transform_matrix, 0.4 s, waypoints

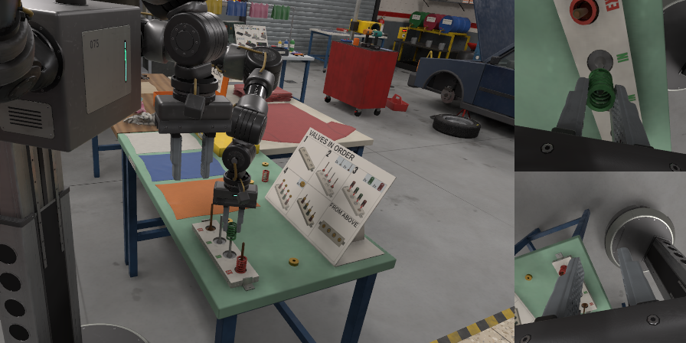R 419 -291 412, 0 0 -100, -87 -50 0, 36. L 442 43 108, 0 0 -100, -99 -16 0, 24. Base. Camera 593 -883 697, -10 91 -41, 98 16 11
right matrix: 0.501 -0.865 0.002 0.419 -0.865 -0.501 0.002 -0.291 0.000 -0.003 -1.000 0.412; gripper: 0.036
left matrix: 0.161 -0.987 -0.002 0.442 -0.987 -0.161 -0.001 0.043 0.001 0.002 -1.000 0.108; gripper: 0.024
base: 0.000 0.000 0.000

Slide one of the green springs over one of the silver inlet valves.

right matrix: 0.501 -0.865 0.002 0.419 -0.865 -0.501 0.001 -0.291 0.000 -0.003 -1.000 0.412
left matrix: 0.163 -0.987 -0.001 0.442 -0.987 -0.163 -0.002 0.043 0.002 0.001 -1.000 0.097; gripper: 0.000
base: 0.000 0.000 0.001
